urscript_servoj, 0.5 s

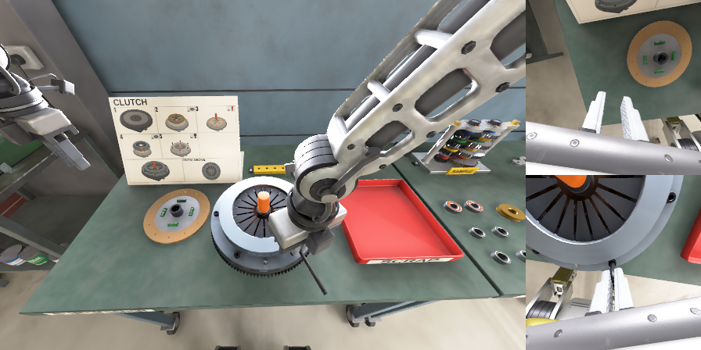R joints 144 2 -139 134 -54 30 60, 265 -69 146, -1 0 -100, 42 -91 0, 5. L joints 78 72 -62 95 -92 107 1, 419 419 233, 0 0 -100, -34 -94 0, 24. Torso joints 465. Base. Head 0 45. Camera 121 0 491, 71 0 -71, 0 -100 0
servoj([2.5095, 0.0276, -2.4300, 2.3358, -0.9449, 0.5195, 1.0429]) # right
rq_move(243) # right
servoj([1.3658, 1.2645, -1.0769, 1.6561, -1.6054, 1.8761, 0.0217]) # left
rq_move(200) # left
set_torso([0.465])
set_base([0.000, 0.000, 0.0000])
set_head([0.0012, 0.7860])

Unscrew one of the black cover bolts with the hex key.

servoj([2.6398, -0.1528, -2.5151, 2.3232, -0.4861, 0.3641, 1.7751]) # right
rq_move(254) # right
set_base([0.000, 0.000, -0.0001])
